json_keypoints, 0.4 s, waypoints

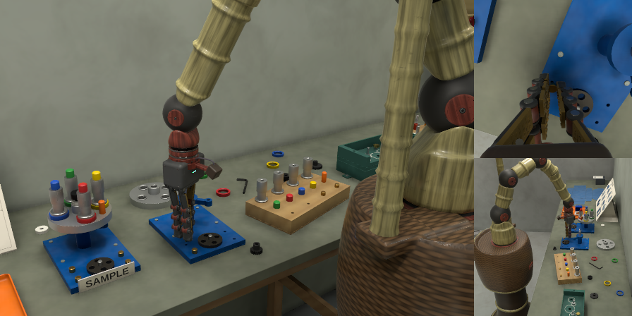R 369 404 54, 0 0 -100, 57 -82 0, 10. Base. Camera -548 717 618, 84 -40 -37, -43 -90 1
{"arm": {"points": [368.8, 403.3, 174.2, 360.4, 416.0, 54.2, 377.5, 391.4, 54.2]}, "base": [0.0, 0.0, 0.000]}

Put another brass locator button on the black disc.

{"arm": {"points": [368.6, 404.1, 169.3, 362.9, 412.5, 49.3, 374.3, 396.1, 49.3]}}
